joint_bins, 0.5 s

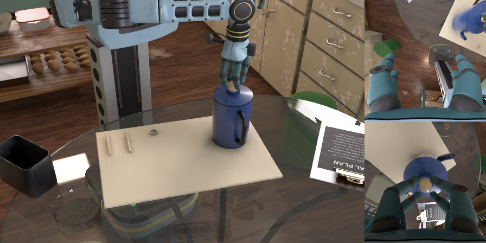R joints 107 -3 -100 61 -70 90 123, 500 62 977, 0 0 -100, -49 87 0, 17, tips 19 -17 131, 19 17 131, -19 17 131, -19 -17 131. L joints 152 59 -121 103 -56 107 -49, 393 292 1133, 0 0 -100, 0 -100 0, 112, tips 19 66 131, 19 -66 131, -19 -66 131, -19 66 131. Torso joints 626. Camera 1269 -639 1614, -66 45 -60, 57 82 0

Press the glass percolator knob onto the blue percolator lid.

127 128 127 128 127 127 128 6 128 135 128 128 123 128 128 123 128 128 133 128 128 128 128 128 128 128 128 255 128 128 128 128 128 128 128 128 128 128 128 128 128
